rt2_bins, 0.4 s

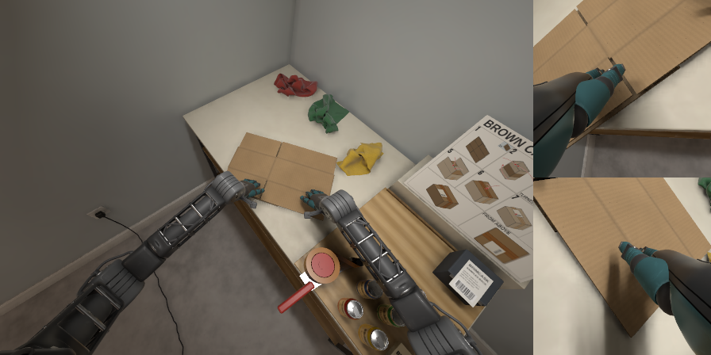R 499 -125 828, -28 -8 -96, 93 22 -29, 30, tips 56 104 74, 27 143 97, 4 155 100, -18 145 98. L 498 138 836, -29 6 -95, -93 20 30, 30, tips 55 -104 74, 27 -144 96, 6 -154 101, -17 -145 97. Base. Head 10 62. Camera 225 11 1599, 46 8 -88, 17 -98 0

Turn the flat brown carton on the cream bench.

0 124 129 128 128 128 129 214 128 128 128 128 128 128 129 127 130 128 128 128 130 130 128 128 128 129 218 128 128 128 128 128 128 126 128 128 128 128 128 128 128 128 128 128
